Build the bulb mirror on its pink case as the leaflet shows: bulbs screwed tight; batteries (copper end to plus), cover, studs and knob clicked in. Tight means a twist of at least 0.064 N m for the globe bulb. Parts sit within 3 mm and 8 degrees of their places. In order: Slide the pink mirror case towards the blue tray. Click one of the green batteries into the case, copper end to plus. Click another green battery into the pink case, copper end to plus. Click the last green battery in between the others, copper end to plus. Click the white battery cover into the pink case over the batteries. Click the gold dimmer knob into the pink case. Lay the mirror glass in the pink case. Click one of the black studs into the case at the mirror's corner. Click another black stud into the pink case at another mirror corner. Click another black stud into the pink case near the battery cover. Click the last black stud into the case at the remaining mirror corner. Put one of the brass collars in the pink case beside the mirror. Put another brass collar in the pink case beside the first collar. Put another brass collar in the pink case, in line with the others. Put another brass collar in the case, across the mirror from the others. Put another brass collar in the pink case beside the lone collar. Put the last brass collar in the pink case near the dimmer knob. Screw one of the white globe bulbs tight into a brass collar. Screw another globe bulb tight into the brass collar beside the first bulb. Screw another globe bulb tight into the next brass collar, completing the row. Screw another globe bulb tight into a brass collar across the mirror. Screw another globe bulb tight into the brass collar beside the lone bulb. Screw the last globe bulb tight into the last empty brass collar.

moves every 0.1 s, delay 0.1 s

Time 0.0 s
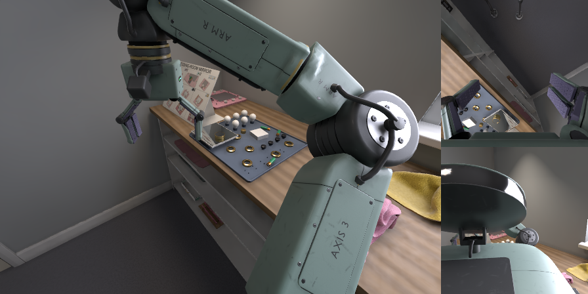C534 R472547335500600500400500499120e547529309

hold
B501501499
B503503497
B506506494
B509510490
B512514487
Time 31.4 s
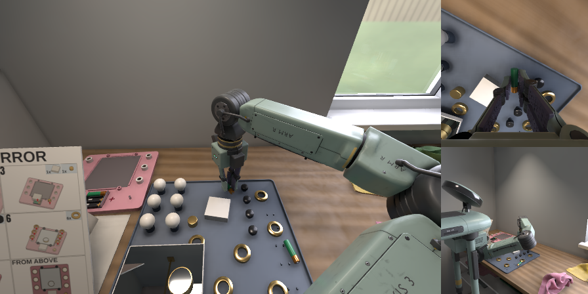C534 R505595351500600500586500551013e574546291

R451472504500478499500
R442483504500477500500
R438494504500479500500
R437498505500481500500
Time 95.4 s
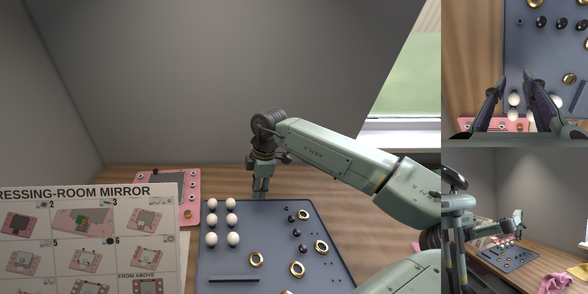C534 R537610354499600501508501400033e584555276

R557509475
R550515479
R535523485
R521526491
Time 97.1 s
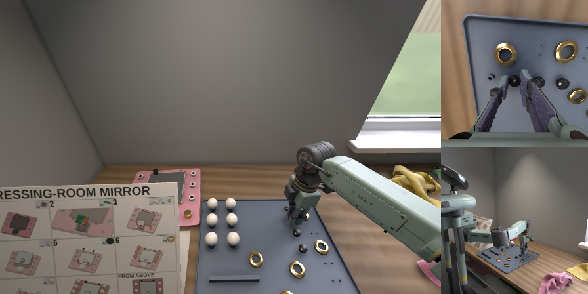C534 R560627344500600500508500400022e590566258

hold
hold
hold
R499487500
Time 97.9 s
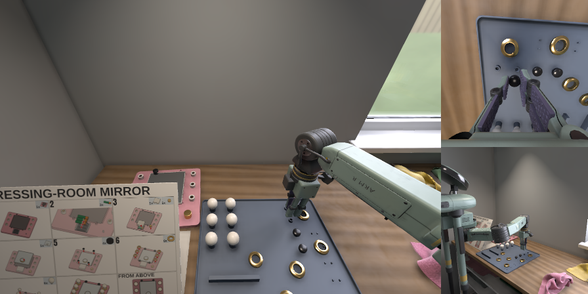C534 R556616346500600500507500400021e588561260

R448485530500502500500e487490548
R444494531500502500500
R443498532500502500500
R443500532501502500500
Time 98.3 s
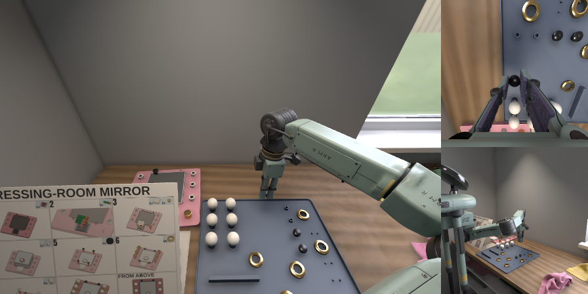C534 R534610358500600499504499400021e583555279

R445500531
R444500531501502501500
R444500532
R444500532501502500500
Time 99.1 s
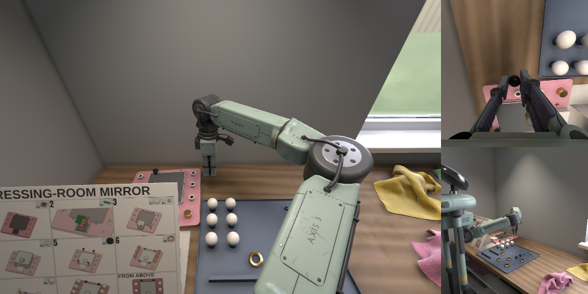C534 R487610384500600499499499400021e554553319

R445502532501502500500
R448505530501502500500
R454510527501502500500
R465516521
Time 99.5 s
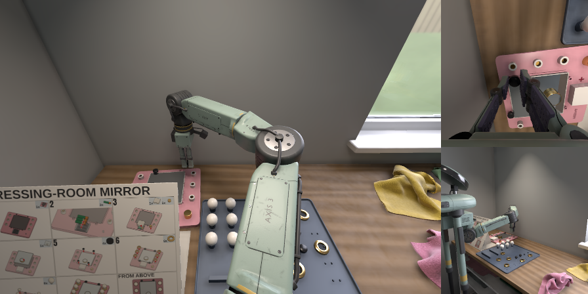C534 R465612397501600499496499400021e531555332

R477521514
R490515508
R498506503
hold
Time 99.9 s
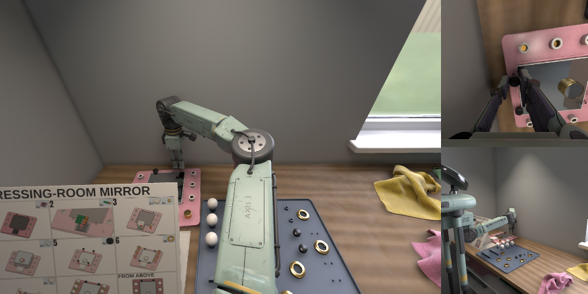C534 R456618402501600500496500400021e519559337

hold
hold
R500507500
R501513500
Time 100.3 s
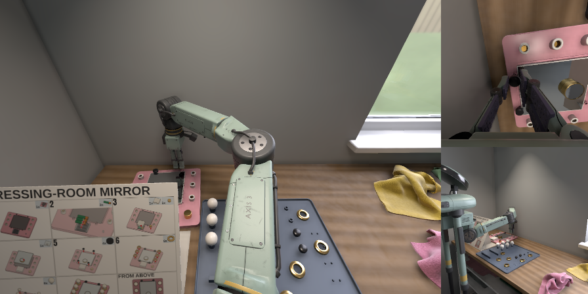C534 R456619402500600500496500400021e519560337

R501515500
R501511500
R500510500
R500509500
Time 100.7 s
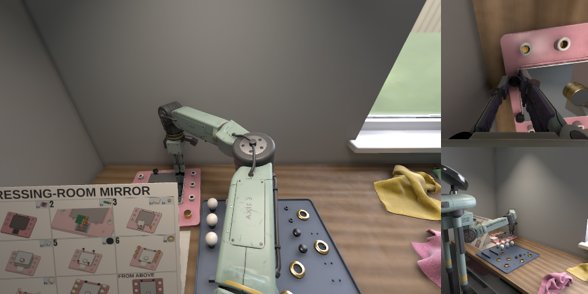C534 R457624402500600500496500400021e520562337

R500508500
R500511500500500500500
hold
hold
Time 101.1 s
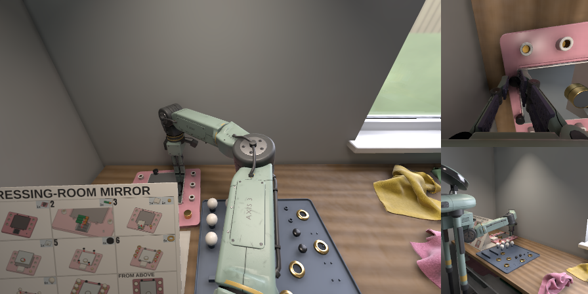C534 R457624402500600501496501400021e520563338

R501504500
R501499500
R501498500
hold
hold
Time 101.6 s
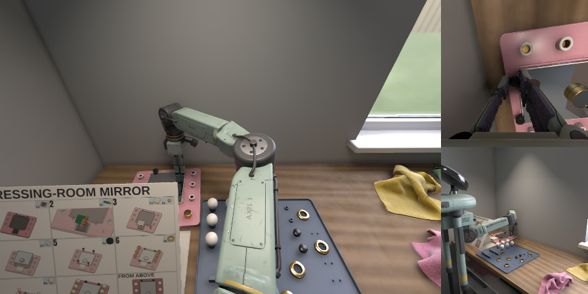C534 R457624402500600500496500400021e520562337

R500500500
hold
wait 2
R500500500500500500510
R500500500500500500509
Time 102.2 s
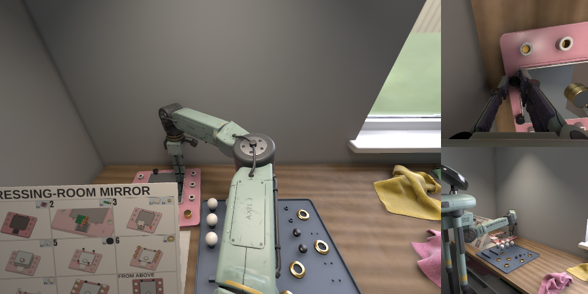C534 R457624402500600500495500400021e520563337

hold
hold
hold
hold
R504486497500497500500
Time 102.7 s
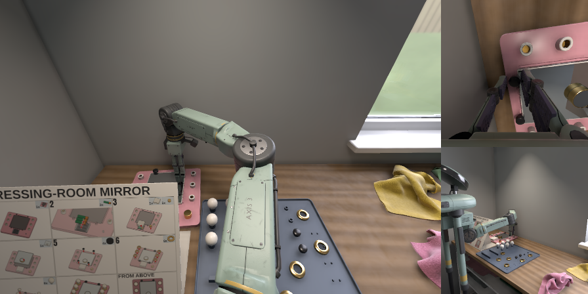C534 R457624402500600500495500400030e520563337

R510473493500493500500
R525471484500487500500
R540479473500481500503
R551488466500479500500
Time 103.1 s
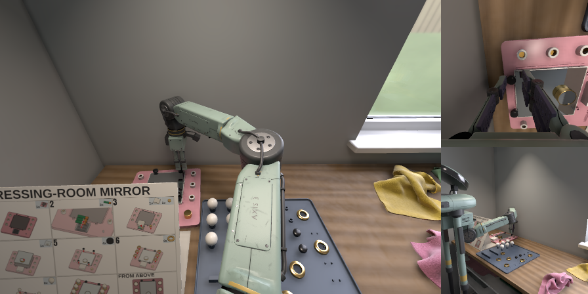C534 R464615397500600500509500400030e532556332

R553494464500480500500
R553499464499481500500
R555500463499481500500
R555500462498481500500e550505460
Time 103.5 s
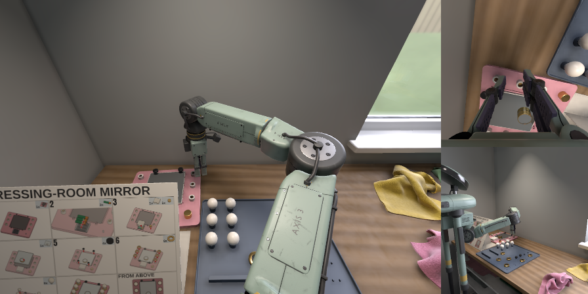C534 R482613384500600501534501406033e549554322

R554500462498481500500
R553501463499481500500
R555501463499481500500
R556500463499482499500
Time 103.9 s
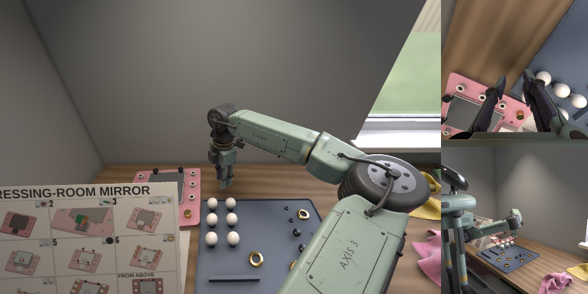C534 R508612367500600501560501420033e573556299

R555501463499482499500
R554501463499481500500
R553500463499481500500e524515445
R554501463499481500500
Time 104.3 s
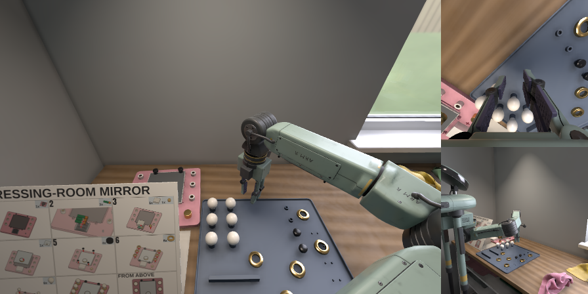C534 R527612354500600501577501436033e583559282

R553502464499481500500
R551506466499481499500
R546510469499481499500
R534516477499488500500
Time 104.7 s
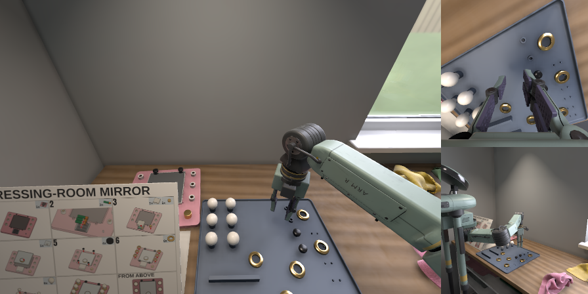C534 R549613339500600501592501460033e589566259

R522520485
R511514493
hold
R500500500500500499500
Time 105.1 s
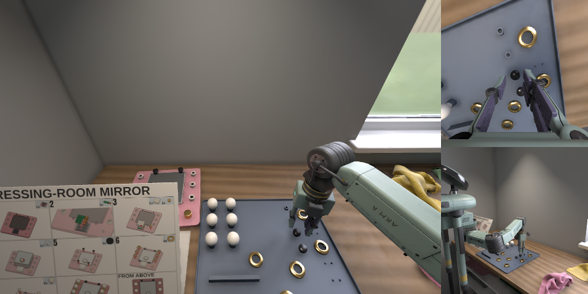C534 R560620332499600500595501470033e590572247

R500500500
hold
hold
R500510500
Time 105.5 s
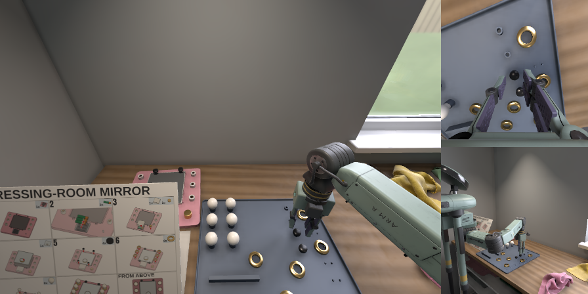C534 R560620332500600500595500470033e590572247

R500519500
R500519500
R500512500500500500477
hold
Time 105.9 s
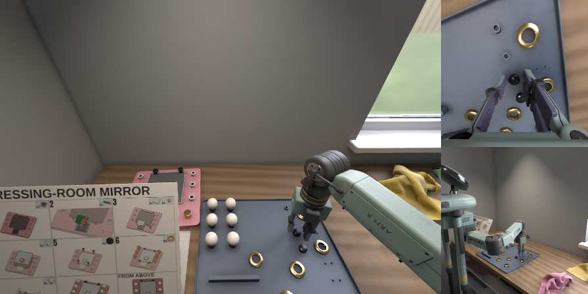C534 R560626332500600500595500470033e591574247

R500502500
R500500500
hold
hold
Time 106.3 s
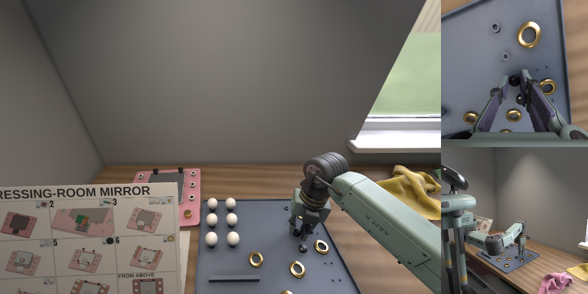C534 R560627332500600500595500470021e591575247

hold
hold
hold
hold
R498486500500497500500
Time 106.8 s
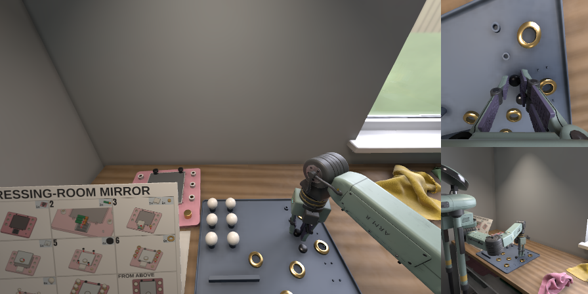C534 R560627332500600500595500470021e591575247

R494472502500493500500
R478463507500486500500
R461465512500480500500e495467528
R445474516499476500500e493467540
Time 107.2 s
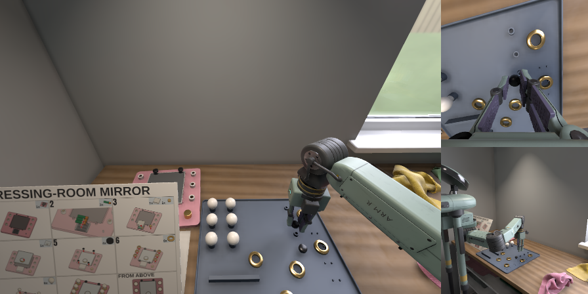C534 R551614334500600500599500488021e590566253

R438487518499476500500
R434495520500477501500
R434499520500480501500
R433500518500480501500
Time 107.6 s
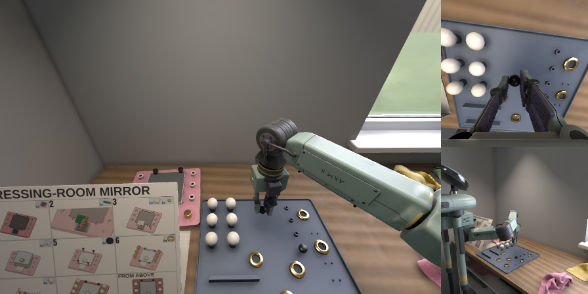C534 R525610342501600499598500520021e585559276

R433500516501480501500
R432500515501480501500
R432501514500480501500
R431501512500480501500
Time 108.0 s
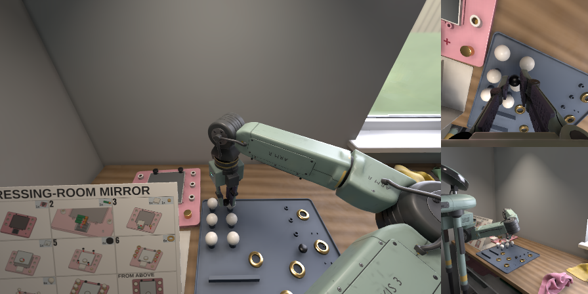C534 R497610348500600499588500547021e573557300

R432500510501480501500e458500551
R432500508501480500500e453502549
R431500507500480500500e449500545
R431501505500480501500e446501540
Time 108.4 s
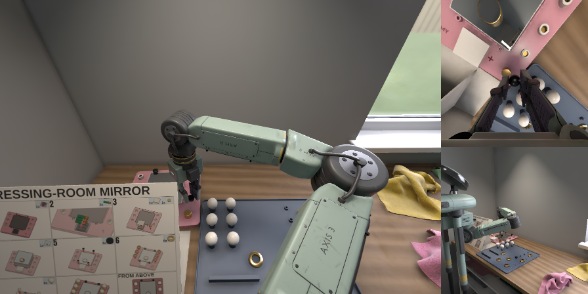C534 R472610351501600500573500568021e558556316

R433501504501480501500
R436505504501479501500
R441509504501479501500
R454517503500486501500
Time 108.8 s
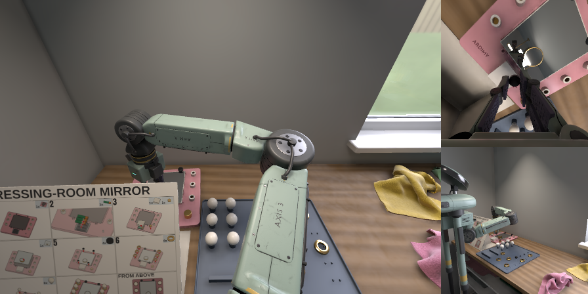C534 R445611353501600500550500587021e535556331

R470521502
R486515502
R496506502
hold
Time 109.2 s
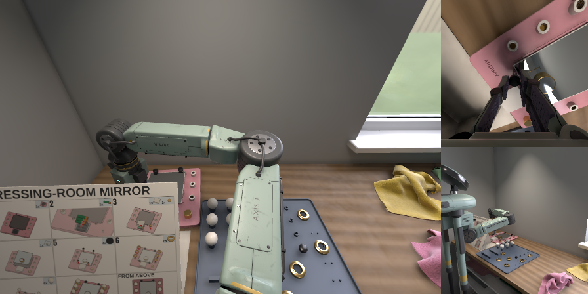C534 R433618353500600499542500591021e522560336

hold
hold
R500507500
R500513500
